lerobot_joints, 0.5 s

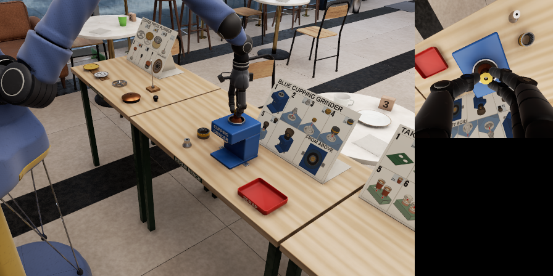R joints 148 19 125 105 20 39 106, 519 -801 1005, 0 -1 -100, 86 52 0, 15, tips 0 -18 176, 15 20 178, -15 19 178. Torso joints 589. Base. Camera -725 -1130 1683, 79 29 -53, 36 -93 2
{"j1.pos": 148.4, "j2.pos": 19.4, "j3.pos": 124.8, "j4.pos": 104.5, "j5.pos": 20.1, "j6.pos": 39.5, "j7.pos": 106.1, "grip.pos": 10, "thumb_x.pos": 0.0, "thumb_y.pos": -18.2, "thumb_z.pos": 175.7, "index_x.pos": 15.2, "index_y.pos": 19.7, "index_z.pos": 177.6, "middle_x.pos": -15.2, "middle_y.pos": 18.7, "middle_z.pos": 177.7, "t1.pos": 589.2, "forward.pos": 0.0, "left.pos": 0.0, "turn_left.pos": 0.0}

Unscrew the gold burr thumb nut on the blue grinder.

{"j1.pos": 140.2, "j2.pos": 15.2, "j3.pos": 117.1, "j4.pos": 103.2, "j5.pos": 36.5, "j6.pos": 37.4, "j7.pos": 50.7, "grip.pos": 0, "thumb_x.pos": 0.0, "thumb_y.pos": -1.4, "thumb_z.pos": 168.8, "index_x.pos": 15.2, "index_y.pos": 5.4, "index_z.pos": 172.6, "middle_x.pos": -15.2, "middle_y.pos": 3.1, "middle_z.pos": 172.7, "t1.pos": 589.0, "forward.pos": 0.0, "left.pos": 0.2, "turn_left.pos": 0.0}
